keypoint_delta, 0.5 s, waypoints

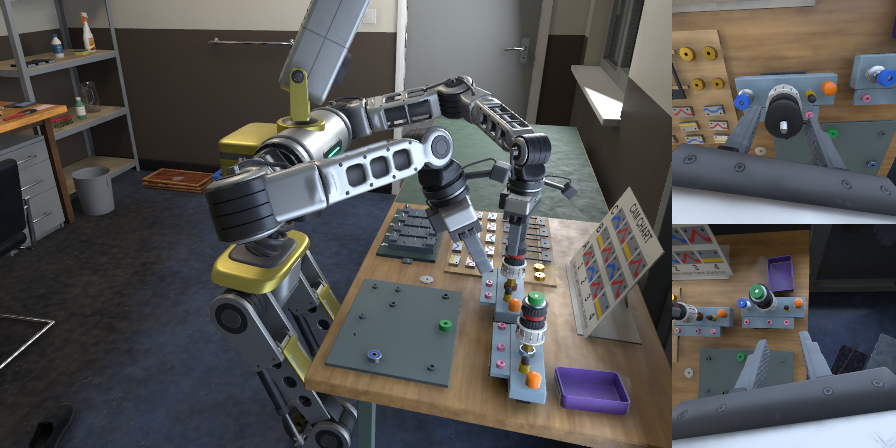R 227 424 759, 47 88 -3, -6 0 -100, 38. L 379 535 1019, 0 100 0, -53 0 -85, 55. Base. Camera 703, -1 43 90, 100 2 0

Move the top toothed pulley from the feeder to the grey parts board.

R500500500 L500503500512500519488500480 B500500500
